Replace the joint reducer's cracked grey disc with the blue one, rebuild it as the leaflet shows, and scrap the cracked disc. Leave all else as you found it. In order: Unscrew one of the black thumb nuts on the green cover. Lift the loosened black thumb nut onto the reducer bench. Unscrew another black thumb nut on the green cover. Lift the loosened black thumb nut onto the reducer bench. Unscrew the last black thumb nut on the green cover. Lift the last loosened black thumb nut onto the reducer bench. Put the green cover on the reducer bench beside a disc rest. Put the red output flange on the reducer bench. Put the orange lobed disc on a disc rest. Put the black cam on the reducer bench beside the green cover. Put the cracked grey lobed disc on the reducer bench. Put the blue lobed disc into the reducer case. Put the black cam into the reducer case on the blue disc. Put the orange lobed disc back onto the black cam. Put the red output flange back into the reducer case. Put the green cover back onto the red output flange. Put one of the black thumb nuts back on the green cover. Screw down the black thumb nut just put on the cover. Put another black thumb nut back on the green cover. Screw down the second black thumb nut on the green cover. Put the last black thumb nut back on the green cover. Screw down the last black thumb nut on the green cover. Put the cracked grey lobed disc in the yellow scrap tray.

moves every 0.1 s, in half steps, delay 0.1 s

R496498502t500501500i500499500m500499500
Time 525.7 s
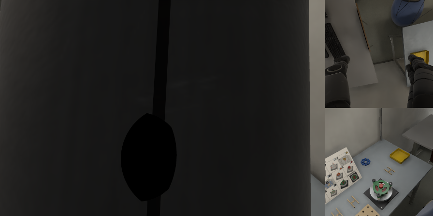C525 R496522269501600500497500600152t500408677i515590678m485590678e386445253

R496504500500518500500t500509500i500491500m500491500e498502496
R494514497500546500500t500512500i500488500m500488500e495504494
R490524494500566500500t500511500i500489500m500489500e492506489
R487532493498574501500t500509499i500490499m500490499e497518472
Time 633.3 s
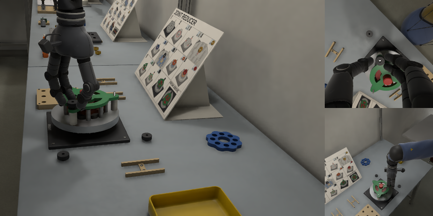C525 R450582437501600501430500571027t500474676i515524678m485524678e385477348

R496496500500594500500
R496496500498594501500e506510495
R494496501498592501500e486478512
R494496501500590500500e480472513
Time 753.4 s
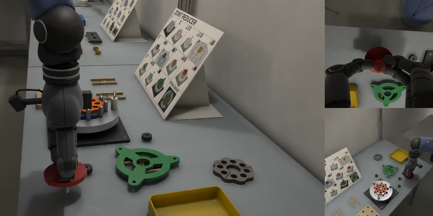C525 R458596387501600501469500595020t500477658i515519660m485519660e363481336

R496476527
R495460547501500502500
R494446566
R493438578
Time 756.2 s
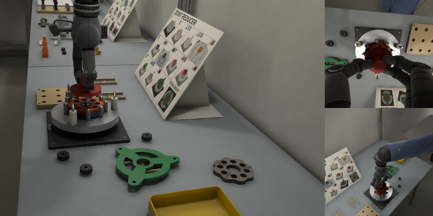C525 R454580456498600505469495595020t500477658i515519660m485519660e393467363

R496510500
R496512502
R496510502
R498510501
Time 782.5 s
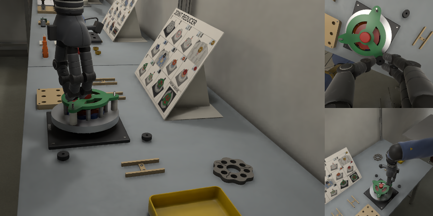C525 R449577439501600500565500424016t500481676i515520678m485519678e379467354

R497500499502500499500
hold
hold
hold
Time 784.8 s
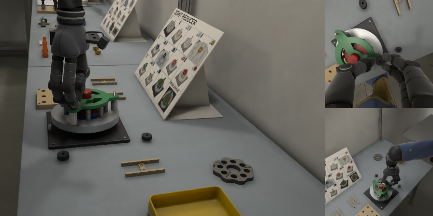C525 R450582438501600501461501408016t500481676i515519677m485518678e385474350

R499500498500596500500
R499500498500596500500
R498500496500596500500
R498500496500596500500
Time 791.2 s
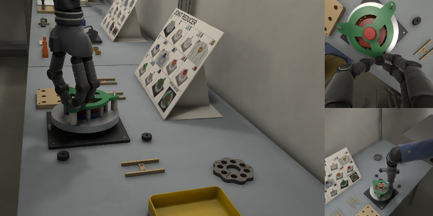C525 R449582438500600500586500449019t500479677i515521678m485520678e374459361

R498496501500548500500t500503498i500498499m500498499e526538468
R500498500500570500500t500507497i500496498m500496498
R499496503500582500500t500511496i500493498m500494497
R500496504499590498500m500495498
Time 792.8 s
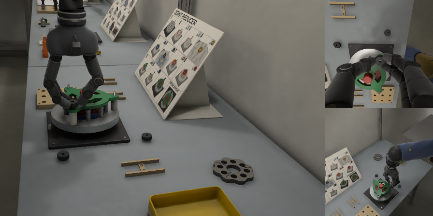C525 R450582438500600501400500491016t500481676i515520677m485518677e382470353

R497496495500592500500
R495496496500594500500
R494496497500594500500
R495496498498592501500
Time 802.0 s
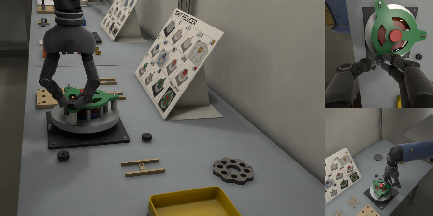C525 R449582437501600500600499509015t500480676i515519678m485517678e386478348

R498496501500508500500t500499500i500502500m500502500
R498496501t500498500i500503500m500503500
Rt500497500i500504500m500504500
Rt500497499i500504500
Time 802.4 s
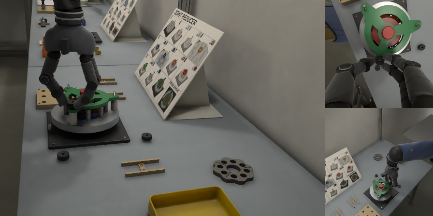C525 R449582438501600500600499500020t500478677i515521678m485519678e386476349

Ri500502500
Rm500503500
R497496499500482500500t500499500
R497496499500444500500e492494502
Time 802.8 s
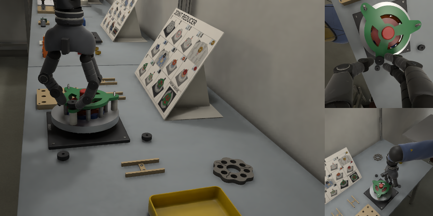C525 R449582438501600500600499502026t500475676i515524678m485523678e385476349

R497496499500418500500
R497496499500408500500
R499498498500406500500
R499498498500408500500
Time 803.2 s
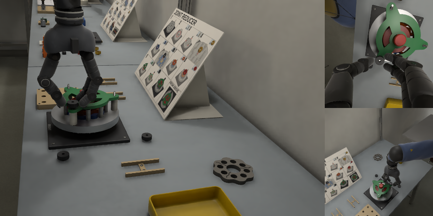C525 R449582437500600500580499560027t500475676i515524678m485524678e384474350

R499498498500408500500e490490503
R498496501502406499500
R498496501500406500500
R500498500499406498500
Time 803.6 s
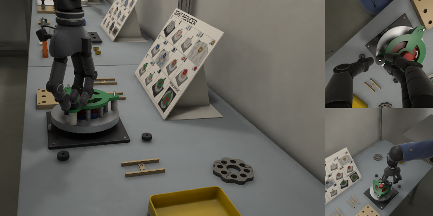C525 R450582437500600501521499598027t500475676i515524678m485524678e382471352

R501498502500408500500
R498496501500408500500e494488505
R498496501500406500500
R499496503502406499500
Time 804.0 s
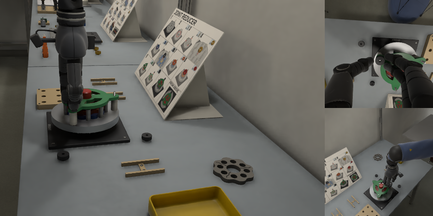C525 R450582437500600500453500588027t500475676i515524678m485524678e381468354

R499498503502406499500
R498498501499406498500e491488509
R499496503499408498500
R497496504500408500500
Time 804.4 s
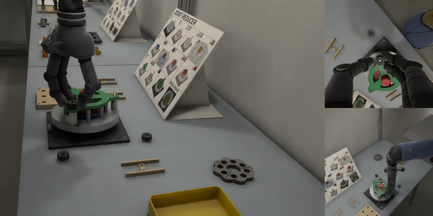C525 R450582437501600500406501535027t500475676i515524678m485524678e379465356

R496498502500408500500
R496498502500406500500e493488508
R497496504502406499500
R496496505502408499500
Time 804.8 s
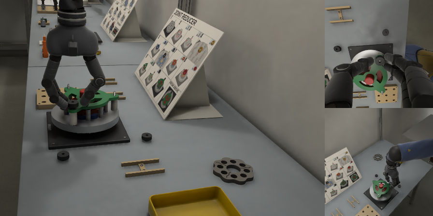C525 R450582438500600500407500464027t500475676i515524678m485524678e377462359

R495498503500408500500
R496498502500408500500e492486511
R496496500500408500500
R494496501502408499500
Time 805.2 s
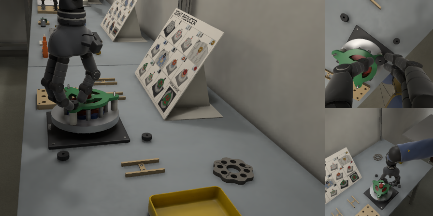C525 R450582438500600500452500412027t500475676i515524678m485524678e376459362

R496496500502408499500e503510489
R496496500499410498500e515526476
R496498500499410498500
R496498500500408500500
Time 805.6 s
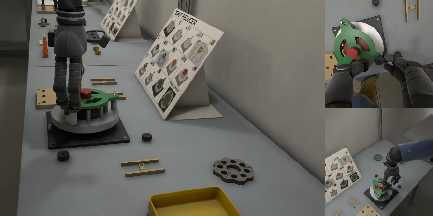C525 R449582438501600500520500402027t500475676i515524678m485524678e376461359

R496496500500408500500t500504501i500495500m500495500
R496496500500408500500
R496498500500416500500t500504500i500495500m500495500
R497498499500452500500t500506500i500499500m500494500e503504494
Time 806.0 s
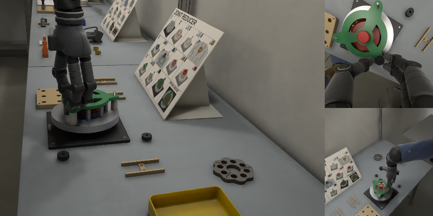C525 R449582438501600500579500438020t500478677i515520678m485520678e375459361

R497496499500494500500t500506500m500499500e517526476
R498496501500534500500t500502499i500497499m500499499e525538469
R499498503500564500500t500505497i500494498m500496498
R499498503500578500500t500509495i500491497m500492497
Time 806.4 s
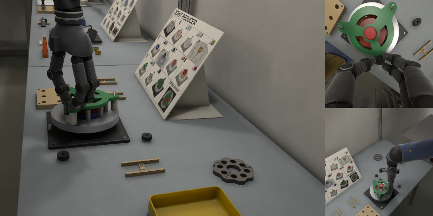C525 R449582438501600501576500435018t500479677i515520678m485519678e378464357

R499496503500586500500t500510496
R501496502500592500500
R500496500500594500500
R500496500500592500500
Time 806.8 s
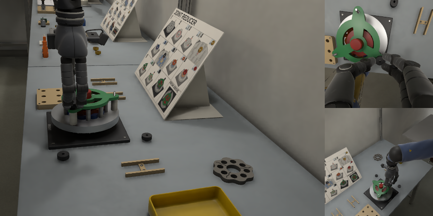C525 R449582438500600501519501402016t500480676i515518678m485518678e380467355

R500496500497594499500
R500496500497594499500
R500496500500592500500
R499496498500594500500
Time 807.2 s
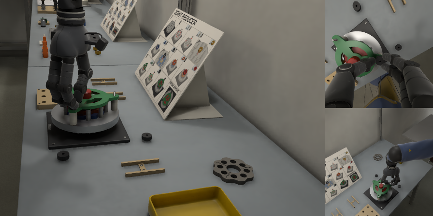C525 R450582438501600500450501413016t500480676i515518678m485518678e382470353

R499496498500592500500
R499496498500590500500e503504496
R499496498500590500500e494490505
R499496498498592501500
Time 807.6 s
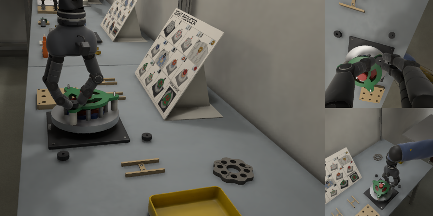C525 R450582438500600501406501466016t500480676i515518678m485518678e382470352

R498496496498592501500
R498496496499594498500
R496496497499592498500
R496496497500592500500
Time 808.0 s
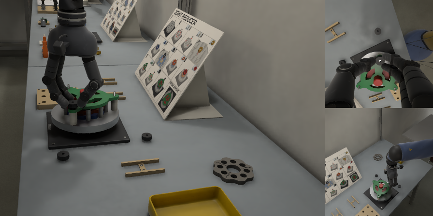C525 R450582437501600501407501536016t500481676i515518678m485518678e384473351

R497496499500594500500
R496496500500594500500
R495496498500594500500e503510494
R496496500500592500500
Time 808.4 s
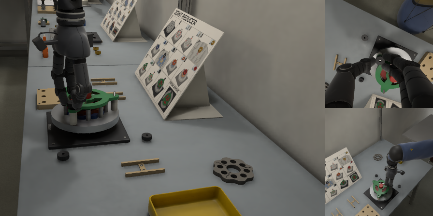C525 R450582437501600501454500589016t500481676i515519678m485518678e385475349

R494494501500592500500
R496496500500592500500
R496496500500592500500
R495494503500592500500e498498501
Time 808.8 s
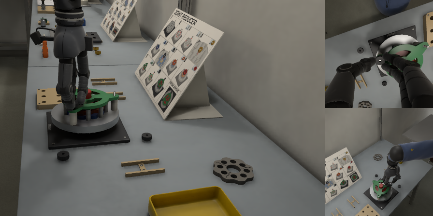C525 R450582437501600500523499597015t500481676i515519678m485518678e386478348

R496496502500590500500e493492504
R496496502500592500500
R496494502500592500500
R497496504500592500500
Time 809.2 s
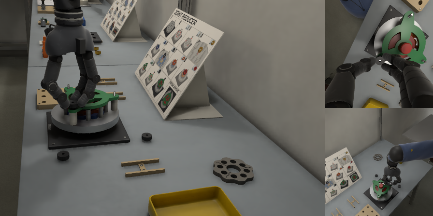C525 R449582437501600500580499560015t500481676i515519678m485518678e386477348

R497496504502592499500
R497496504502582499500t500506498i500495498m500495498e503510492
R496496502500546500500t500502500i500499500m500499500e495492503
Rt500499500i500502500m500501500e490486507
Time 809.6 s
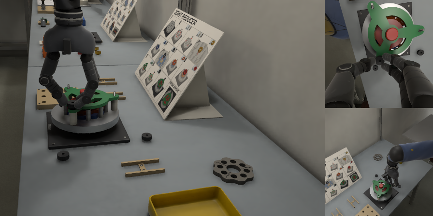C525 R449582438501600501600499501016t500480676i515518678m485518678e386477348

Rt500498500i500503500m500503500
Rt500497500i500504500m500504500
R498496501t500497500i500504500m500504500
hold
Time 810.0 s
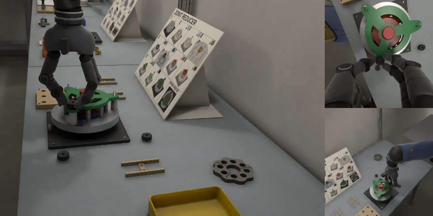C525 R449582438500600500600500500022t500477677i515522678m485521678e385476349

Rt500498500m500502500
R497498499500488500500
R499498498500452500500
R499496498500420500500
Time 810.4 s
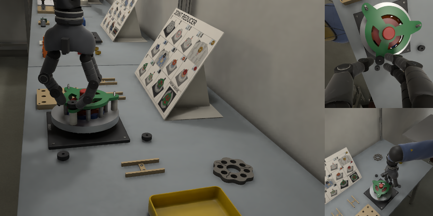C525 R449582438500600500600500509027t500475677i515524678m485524678e385476349

R497496499500410500500e492492502
R497496499500408500500
R499498498500408500500
R499498498502408499500e492494502
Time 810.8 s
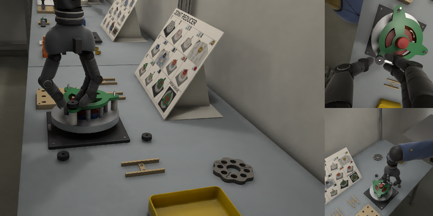C525 R449582437500600500571500570027t500475677i515524678m485524678e384473350

R500498500502406499500
R500496500499406498500
R500496500499406498500
R498496501500408500500
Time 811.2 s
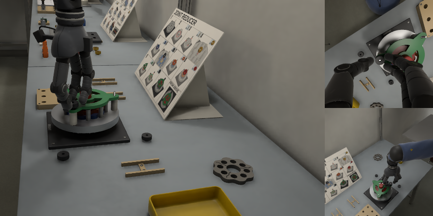C525 R450582437501600500507500600027t500475677i515524678m485524678e382471352

R498498501500408500500
R499498503500406500500e493488508
R499496503500406500500
R499496503500408500500
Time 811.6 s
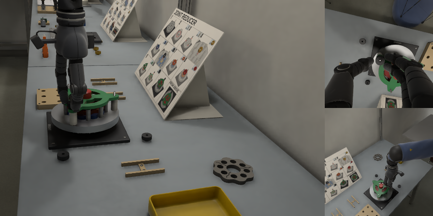C525 R450582437500600500440500580027t500475677i515524678m485524678e380468354

R499498503502406499500
R498498501501408497500
R496496502499408498500e491486509
R497496504500408500500
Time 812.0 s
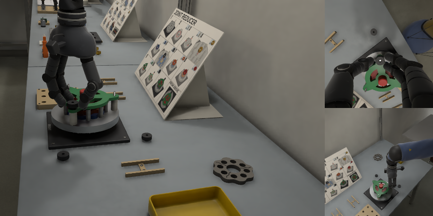C525 R451582437501600501402501521027t500475677i515524678m485524678e379465356

R497496504500408500500
R496498502500408500500
R495498503500406500500e491488509
R495496503502406499500
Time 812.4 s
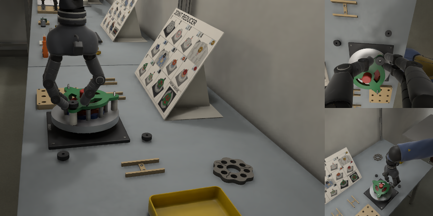C525 R450582438500600500412500452027t500475677i515524678m485524678e377462359

R495496503502406499500
R496498502500406500500
R496498502500408500500e495486512
R496496502500410500500
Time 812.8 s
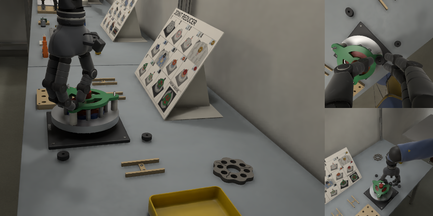C525 R450582438500600500466500406027t500475677i515524678m485524678e376459362

R494496501501412497500e502508490
R495498498502410499500e512530471
R496498497500408500500
R496498500500406500500t500506500i500495500m500495500
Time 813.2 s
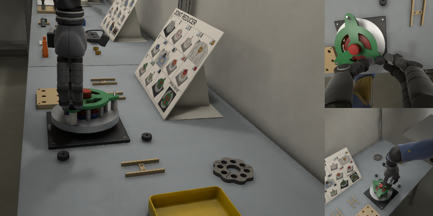C525 R449582438501600501533501406027t500475677i515524678m485524678e376461360

R494494501500406500500
R496496500500412500500t500506500i500495500m500494500
R497498499500444500500t500506500i500498500m500494500e503506494
R497498499500486500500t500503499i500498499m500498499e516524478
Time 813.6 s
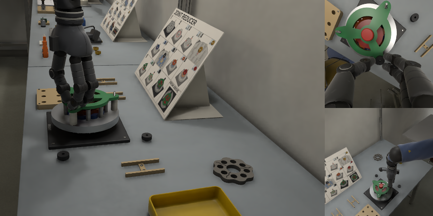C525 R449582438500600500585500447018t500480677i515521678m485519679e375459361

R498498501500528500500t500506497i500495498m500496498e525540466
R498498501500560500500t500509496i500492497m500494497
R499498503500574500500t500511495m500492497
R499496503499584498500m500493498
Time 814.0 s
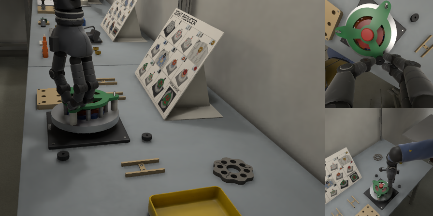C525 R449582438500600501568501426016t500480677i515519678m485518678e378465356

R498496501499592498500t500510496
R500496500500594500500
R500496500500594500500
R500496500498594501500
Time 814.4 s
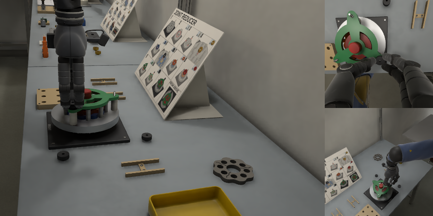C525 R450582438501600501505501400015t500481676i515519678m485518678e380468354

R500496500498592501500
R500498500500594500500
R499496498500594500500
R499496498500592500500
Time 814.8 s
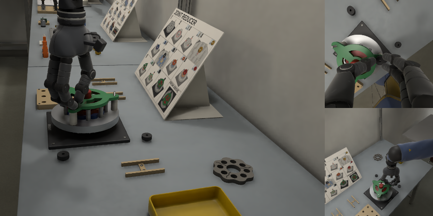C525 R450582438500600501438501421015t500481676i515519678m485518678e383471352

R499498498499592498500e501502497
R499496498499590498500e496492505
R499496498500590500500
R498496496500592500500
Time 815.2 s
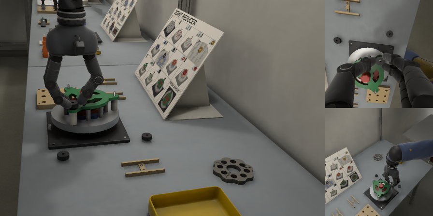C525 R450582438501600501402501479015t500481676i515519678m485519678e383471352

R498496496500594500500
R497496499500594500500
R497496499500594500500e506510495
R496496497500594500500m500492497
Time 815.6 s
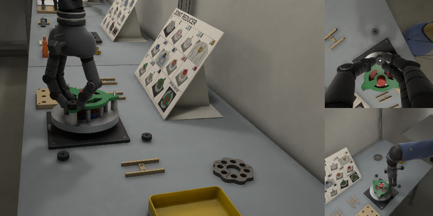C525 R450582437501600501413500549015t500482676i515519678m485519678e384474350

R496496500500592500500
R496496500500594500500
R496496500498594501500
R496496500500594500500
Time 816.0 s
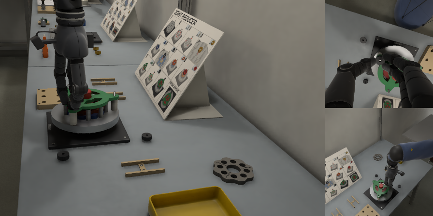C525 R450582437501600501467500594015t500482676i515519678m485519678e385476349

R496496500500594500500
R496496500500592500500e501506497
R496498502500592500500e495492503
R496498502500592500500t500507498i500495499
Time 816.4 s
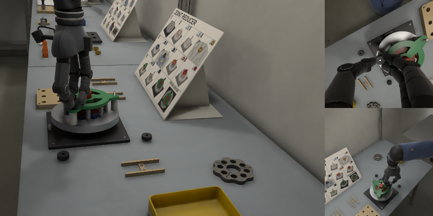C525 R449582437501600500536499593013t500482676i515518677m485518678e385476349

R496498502500590500500t500503499i500499500m500497499
R497500504500594500500
R499502503500594500500
R497502504500590500500m500499500e499504498
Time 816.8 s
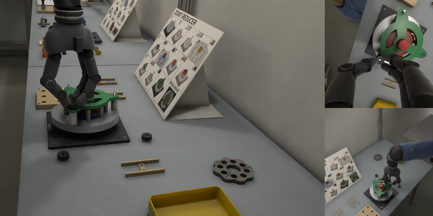C525 R449581437501600500588499548010t500483676i515516677m485516677e387478348

R496502502500586500500m500501500e480476513
R496502502500556500500t500501500i500501500m500501500
Rt500499500e495496498
Rt500497500i500502500m500502500
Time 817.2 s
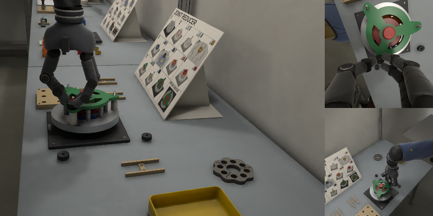C525 R449581438500600500600500500010t500484675i515516677m485517677e384474350

Rt500496500i500504500m500503500
Rt500495500i500506500m500505500
Rt500495501i500505501
Rt500496501i500502501
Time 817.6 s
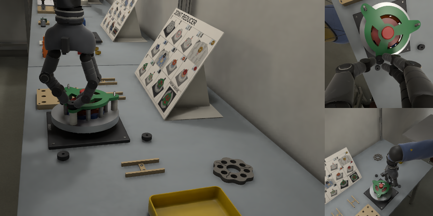C525 R449582438500600500600500499018t500479675i515520676m485520677e384474350

R498486501
R501472502500496500500t500495500i500504500m500504500
R521466505500478500500t500494501i500506501m500506501
R548468509500456500500
